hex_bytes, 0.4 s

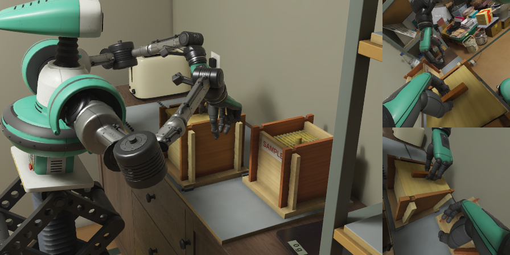R 80 614 1337, 0 100 0, 50 0 87, 27, tips 15 26 124, 24 68 125, 6 67 125, -10 40 66, -22 39 59. L 30 615 1519, 1 100 -4, -40 4 91, 13, tips 15 -32 124, 23 -61 126, 5 -60 126, -10 -40 63, -21 -39 56. Base. Camera 842, 0 41 91, 100 0 0

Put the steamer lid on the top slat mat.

800800800800800800B9880080080080080080080080080080080080080080080080B81375B800800800B7B7FE8718008087917F38077988008028028148037FF811800800800
